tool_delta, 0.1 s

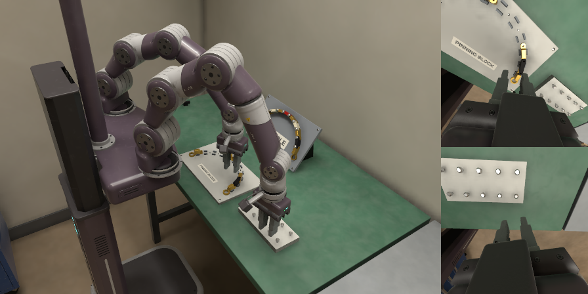R 137 801 727, 0 100 0, 70 0 -72, 26. L 43 812 1013, 0 100 0, 86 0 -51, 26. Base. Camera 1753, 0 59 81, 100 -1 0

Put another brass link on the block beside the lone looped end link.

R500500500500500500500 L500495499500500500500 B500500500
